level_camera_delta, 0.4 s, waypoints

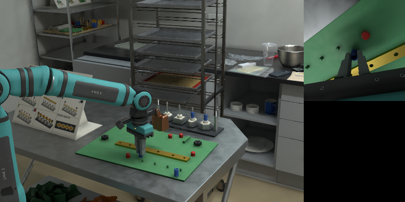R -69 763 1498, 0 100 0, -67 0 75, 15. Camera 799, -1 35 94, 100 3 0

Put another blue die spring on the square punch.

R501470502500500500485
